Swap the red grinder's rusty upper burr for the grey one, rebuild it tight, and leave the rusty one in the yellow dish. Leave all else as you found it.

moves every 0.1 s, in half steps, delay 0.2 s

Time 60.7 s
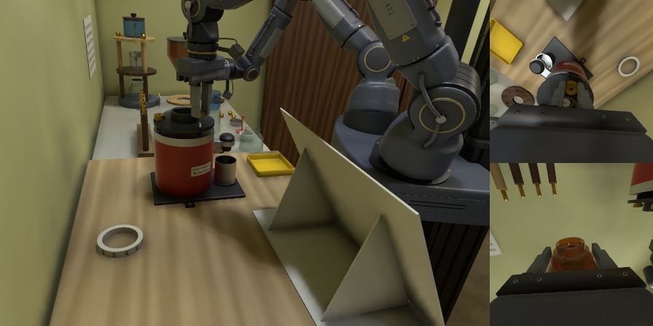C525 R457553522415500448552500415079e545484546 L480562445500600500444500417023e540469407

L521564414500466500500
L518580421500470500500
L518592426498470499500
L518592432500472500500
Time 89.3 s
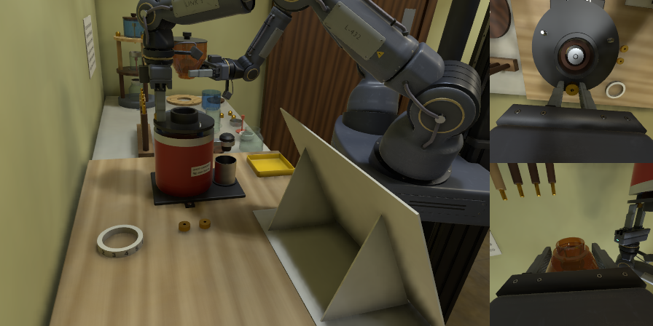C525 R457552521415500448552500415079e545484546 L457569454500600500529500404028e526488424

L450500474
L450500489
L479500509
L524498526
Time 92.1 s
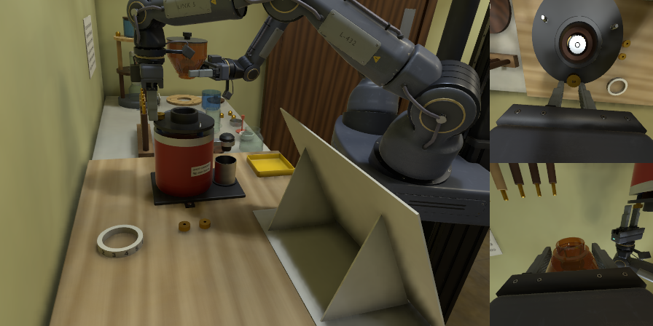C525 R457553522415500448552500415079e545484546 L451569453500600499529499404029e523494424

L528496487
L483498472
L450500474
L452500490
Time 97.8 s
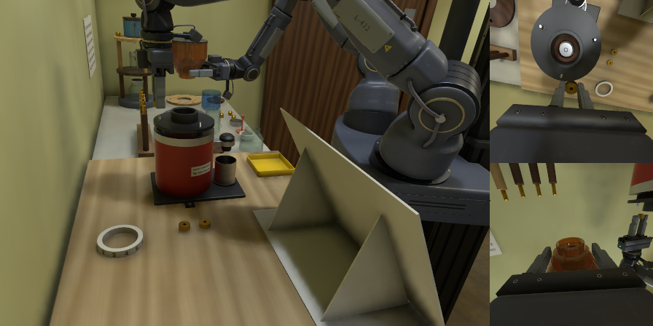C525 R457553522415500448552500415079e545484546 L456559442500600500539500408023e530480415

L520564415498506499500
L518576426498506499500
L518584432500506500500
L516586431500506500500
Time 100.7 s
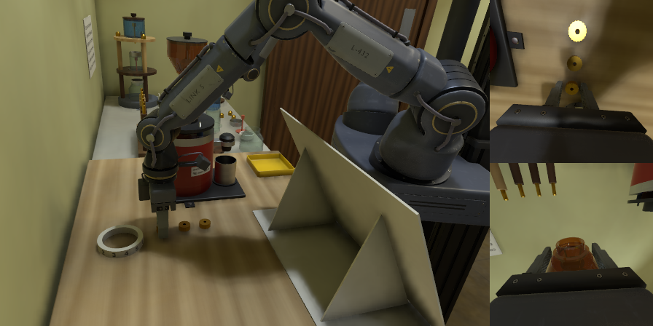C525 R457552522415500448552500415079e545484546 L464617406500600501529501404035e517500399

L501414503500500500540
L504402506500500500540
L501392513500500500540
L504388519
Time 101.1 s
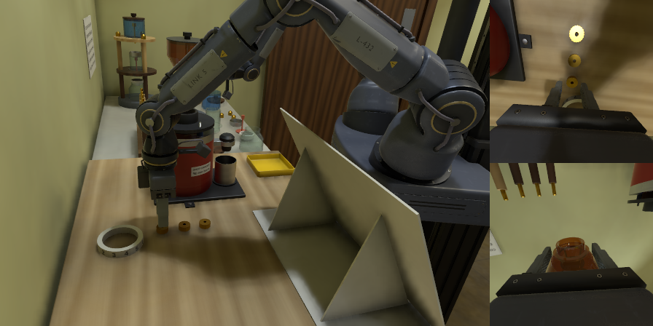C525 R457552522415500448552500415079e545484546 L464608406500600500529500404042e520494398

L504388529
L505392538
L506394545
L508396552
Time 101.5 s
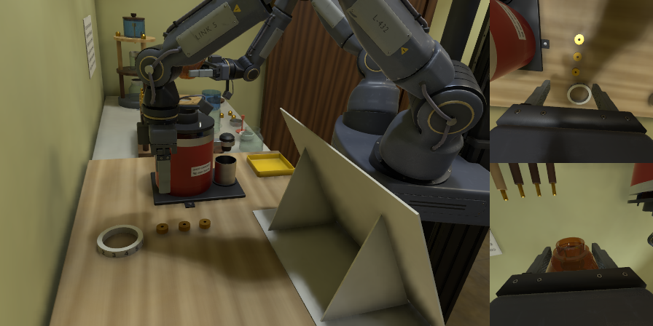C525 R457552522415500448552500415079e545484546 L465585410500600500529501404082e528481400

L508412568
L509430583
L509452600
L510472607
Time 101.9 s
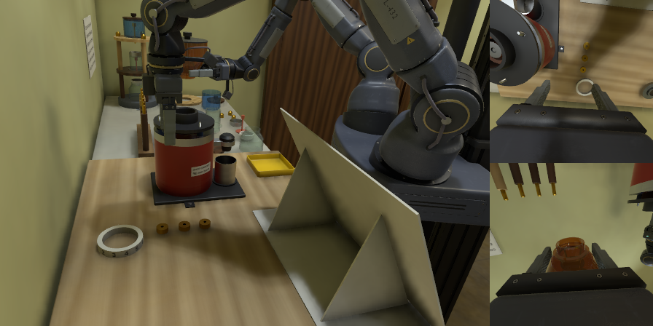C525 R457552522415500448552500415079e545484546 L466565421500600500529500404082e535473404

L511484611
L511488609
L509498587
L508506563
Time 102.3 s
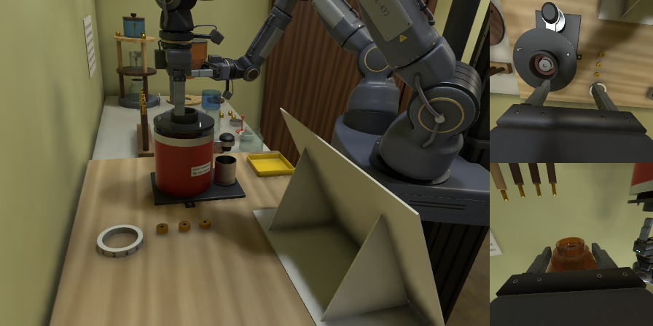C525 R457553522415500448552500415079e545484546 L467558443500600500529500404082e536473414

L505508532
hold
hold
hold
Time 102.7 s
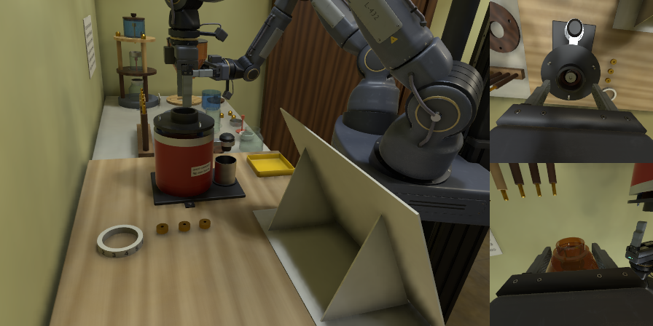C525 R457553522415500448552500415079e545484546 L468558457500600500529500404082e535476422

hold
hold
L501498496
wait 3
L503520497
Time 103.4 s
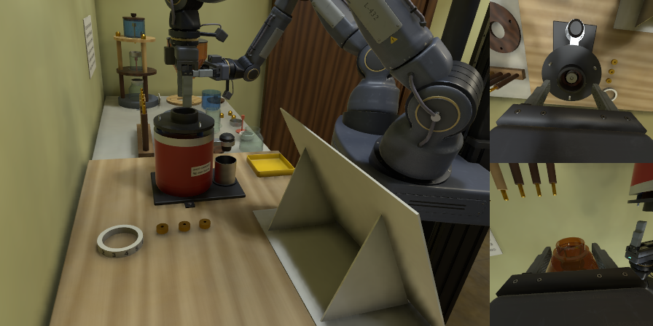C525 R457552522415500448552500415079e545484546 L468559457500600500529500404082e535476422

L502540494
L502554494498500499500
L501548496
L503530499
hold
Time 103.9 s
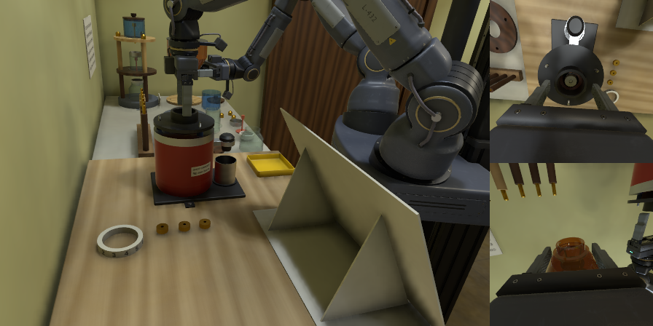C525 R457553522415500448552500415079e545484546 L468567456500600500529500404082e533479423

L503498499
L503498499502500501476
L503498499
L503498499500500500500
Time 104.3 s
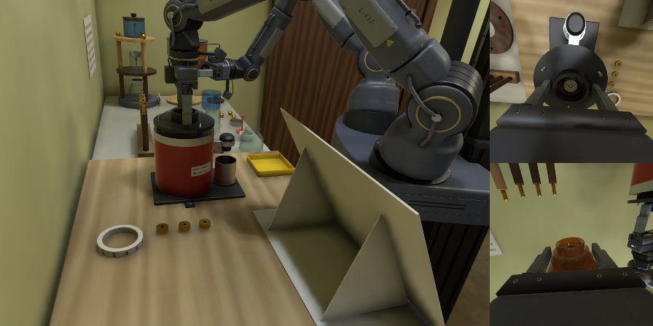C525 R457552522415500448552500415079e545484546 L468569456500600500529500404082e533479423

hold
hold
hold
hold
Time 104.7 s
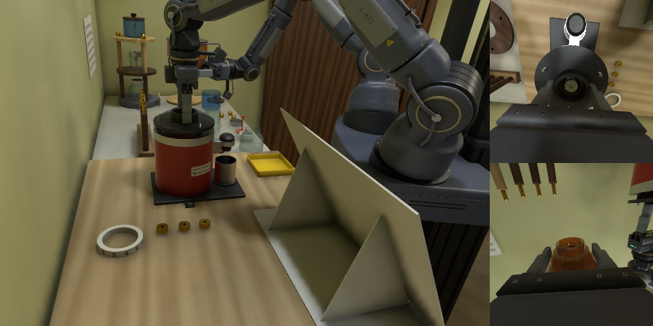C525 R457552522415500448552500415079e545484546 L468569457500600500529500404067e533479423

hold
L501482496
L501464496
L501452496
L504452491
L510460463
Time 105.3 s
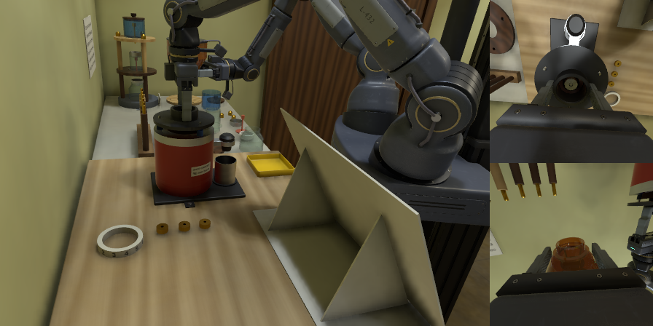C525 R457553522415500448552500415079e545484546 L468566457500600500529500404067e533478423

L518472432
L525484402
L530496389
L529504387
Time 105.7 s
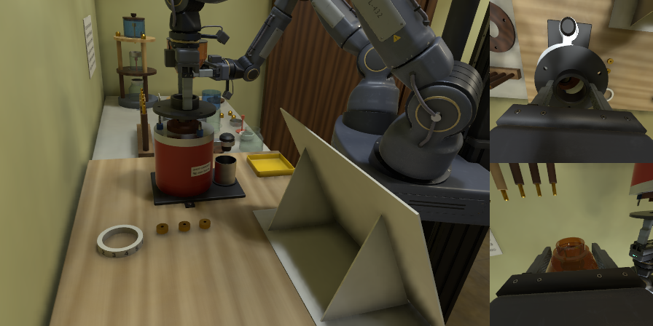C525 R457553522415500448552500415079e545484546 L470559450500600500529500404067e537473418

L530510385
L528520389
L528534395
L526556405
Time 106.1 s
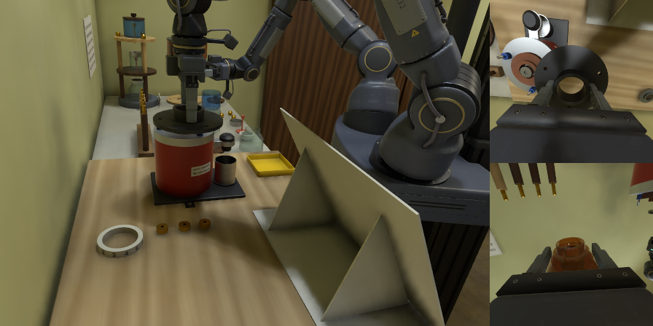C525 R457552522415500448552500415079e545484546 L475560427500600500529500404067e543467405

L523572419
L521584424
L519586428
L519588430
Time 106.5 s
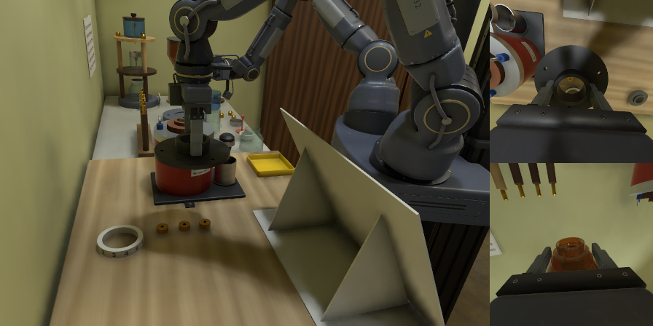C525 R457552522415500448552500415079e545484546 L480571408500600500529500404067e544467396

L519590428
L519588430
L520586433
L517584444
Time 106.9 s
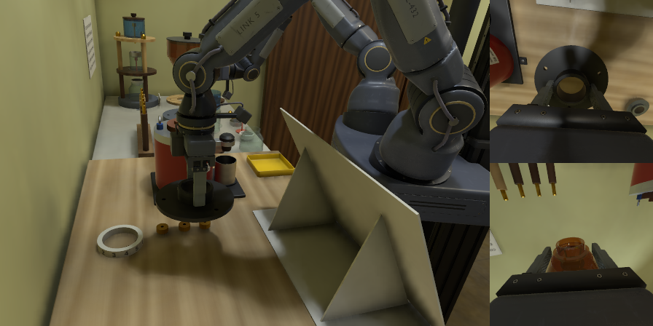C525 R457552522415500448552500415079e545484546 L484591392500600500529500404067e536475388

L511578461
L506570479
L503556493499500502517
L503532499
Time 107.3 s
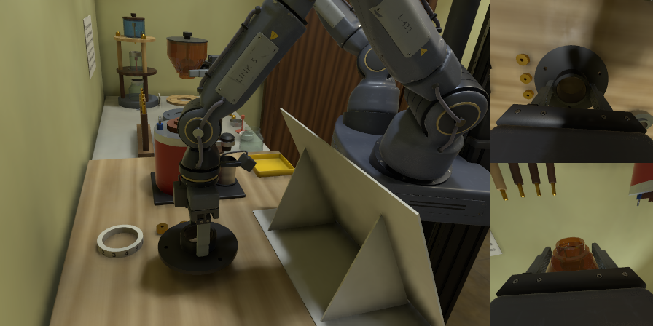C525 R457552522415500448552500415079e545484546 L487609382500600500529500404067e529485383

hold
L503500499500500500500
hold
L500498500
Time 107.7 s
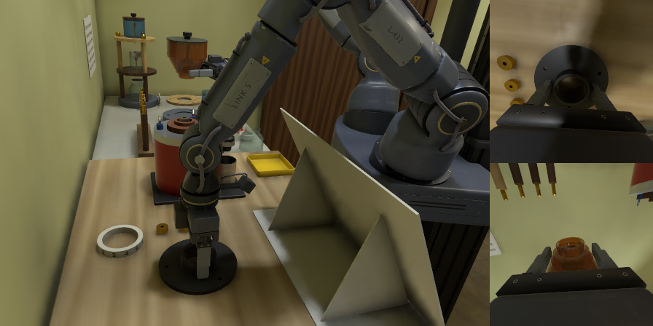C525 R457552522415500448552500415079e545484546 L487615381500600500529500404084e527488383

hold
hold
hold
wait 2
L502498501
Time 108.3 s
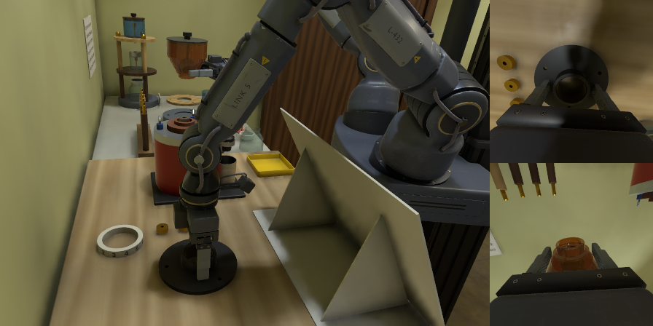C525 R457552522415500448552500415079e545484546 L487615381500600500528500404084e526488383

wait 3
L502474501
L500446506500500500479
L497424525
L492420544
L487418561
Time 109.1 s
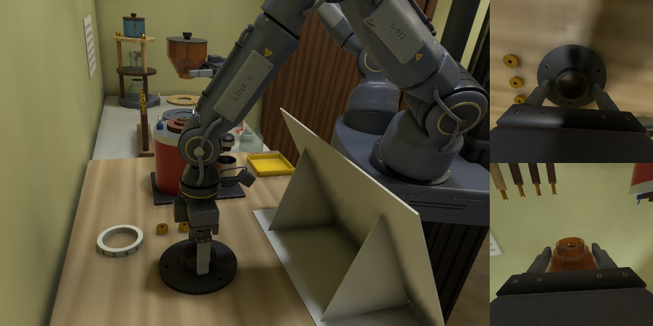C525 R457552522415500448552500415079e545484546 L486610382500600500529500404084e529485383

L483416573
L484420575
L483420577
L484420575
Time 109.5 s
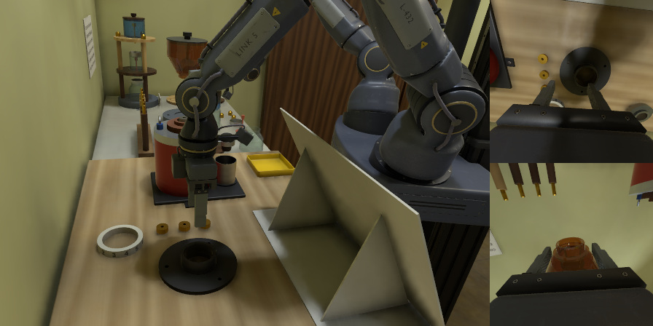C525 R457552522415500448552500415079e545484546 L484593393500600500529500404063e535475390

L483418577
L483422577
L482424581
L480438585
